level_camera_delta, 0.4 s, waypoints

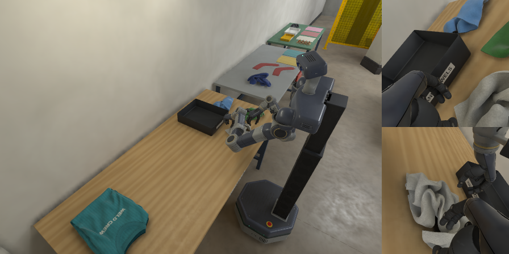R 507 1101 1358, 1 100 0, -98 1 -17, 36, tips 16 21 125, 23 72 126, 6 72 125, -10 40 67, -21 39 59. L 314 1111 1355, -1 100 0, 51 0 -86, 33, tips 15 -23 124, 24 -71 126, 6 -71 125, -10 -40 66, -21 -39 60. Base. Camera 1987, 0 64 77, 100 0 0

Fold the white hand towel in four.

R492545503499481500498t499501500i500498500m500499500r500500500l500500499 L502540504502500500500t501501500i500500500m500500500r500500500l500500500 B500500500
